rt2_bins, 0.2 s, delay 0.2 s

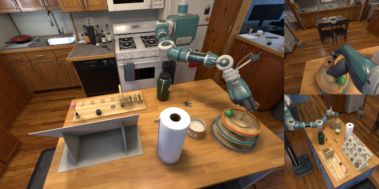R 807 23 238, 30 58 -76, 88 -48 -2, 35, tips 16 20 124, 24 71 125, 6 69 125, -10 43 56, -22 42 51. Base. Camera 1121 -534 667, -76 14 -64, 21 98 -4

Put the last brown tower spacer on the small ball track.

0 128 128 128 128 128 128 201 128 128 128 128 128 128 128 128 128 128 128 128 128 128 128 128 128 128
